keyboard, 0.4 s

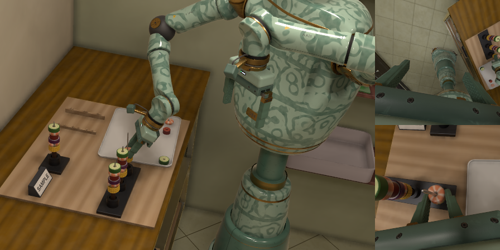R -60 1137 1577, -49 86 -9, -17 0 99, 31. L 216 694 1172, 0 100 0, -59 0 81, 110. Base. Camera 1254, 6 54 84, 99 -12 0

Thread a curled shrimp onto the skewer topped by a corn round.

R> d2 w1 z17
